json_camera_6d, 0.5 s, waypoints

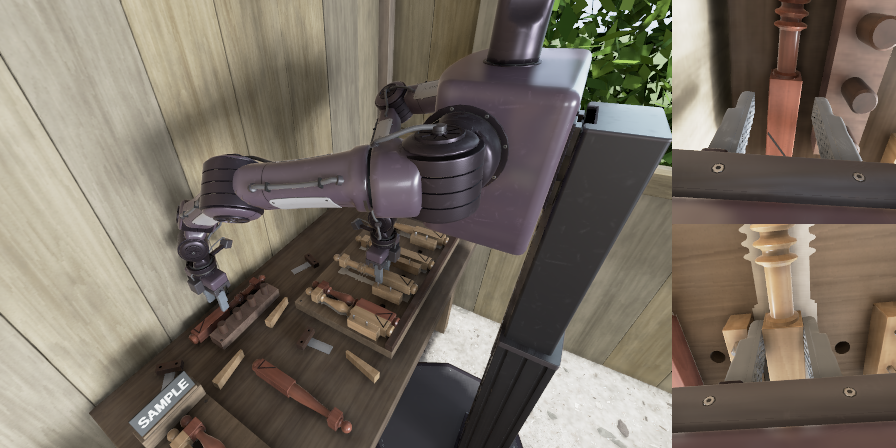R 133 145 944, 6 81 59, 56 -52 65, 29. L -325 213 898, 6 80 59, 83 29 -48, 47. Base. Camera 1546, -6 -81 -59
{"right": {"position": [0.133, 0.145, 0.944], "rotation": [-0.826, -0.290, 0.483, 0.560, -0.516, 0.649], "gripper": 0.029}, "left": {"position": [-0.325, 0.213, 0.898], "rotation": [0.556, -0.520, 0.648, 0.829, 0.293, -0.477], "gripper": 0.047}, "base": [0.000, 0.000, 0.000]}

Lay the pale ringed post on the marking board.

{"right": {"position": [0.134, 0.158, 0.953], "rotation": [-0.826, -0.290, 0.483, 0.560, -0.516, 0.648], "gripper": 0.044}, "left": {"position": [-0.325, 0.213, 0.898], "rotation": [0.556, -0.520, 0.648, 0.829, 0.293, -0.477], "gripper": 0.047}, "base": [0.000, 0.000, 0.000]}
